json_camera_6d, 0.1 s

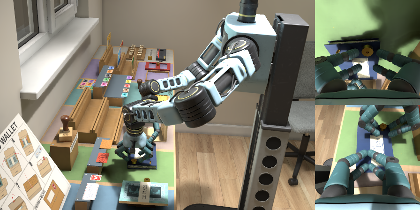R -37 141 1464, -2 94 -34, -100 -4 -4, 0, tips 18 -6 130, 19 7 130, -19 8 130, -19 -5 130. L -85 203 1388, -4 82 57, -100 -7 3, 31, tips 19 24 109, 19 -23 109, -19 -19 108, -19 19 108. Base. Camera 795, 6 -90 -42
{"right": {"position": [-0.037, 0.141, 1.464], "rotation": [0.053, -0.340, -0.939, -0.998, -0.040, -0.042], "gripper": 0.000, "thumb": [0.018, -0.006, 0.130], "index": [0.019, 0.007, 0.130], "middle": [-0.019, 0.008, 0.130], "ring": [-0.019, -0.005, 0.130]}, "left": {"position": [-0.085, 0.203, 1.388], "rotation": [-0.062, 0.566, -0.822, -0.997, -0.069, 0.027], "gripper": 0.031, "thumb": [0.019, 0.024, 0.109], "index": [0.019, -0.023, 0.109], "middle": [-0.019, -0.019, 0.108], "ring": [-0.019, 0.019, 0.108]}, "base": [0.000, 0.000, 0.000]}

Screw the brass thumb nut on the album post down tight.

{"right": {"position": [-0.037, 0.142, 1.465], "rotation": [0.053, -0.339, -0.939, -0.998, -0.039, -0.042], "gripper": 0.000, "thumb": [0.018, -0.005, 0.129], "index": [0.019, 0.003, 0.129], "middle": [-0.019, 0.006, 0.129], "ring": [-0.019, -0.002, 0.129]}, "left": {"position": [-0.098, 0.201, 1.383], "rotation": [0.532, 0.527, -0.662, -0.835, 0.196, -0.514], "gripper": 0.028, "thumb": [0.019, 0.022, 0.109], "index": [0.019, -0.022, 0.109], "middle": [-0.019, -0.021, 0.109], "ring": [-0.019, 0.021, 0.109]}, "base": [0.000, 0.000, -0.001]}
